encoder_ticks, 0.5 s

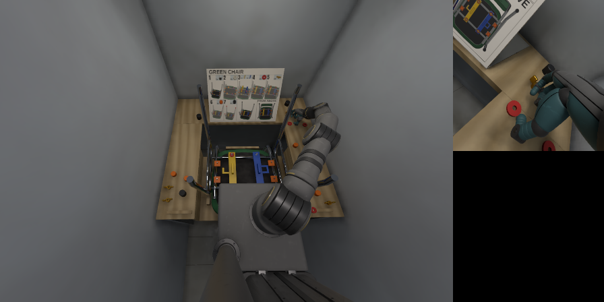R joints 37 81 9 40 30 41 -61, 611 -253 174, -5 13 -99, 99 12 -3, 25, tips 13 13 90, 13 66 91, 5 36 62. Torso joints 580. Base. Head 0 62. Camera 4 158 913, 47 0 -88, 0 -100 0
2469,2968,2152,2504,2395,2518,1351,25,13,13,90,13,66,91,5,36,62,580,0,0,2048,2047,2753

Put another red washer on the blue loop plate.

2462,3032,2161,2455,2398,2501,1337,26,13,13,90,13,65,92,5,36,62,580,0,0,2048,2047,2753
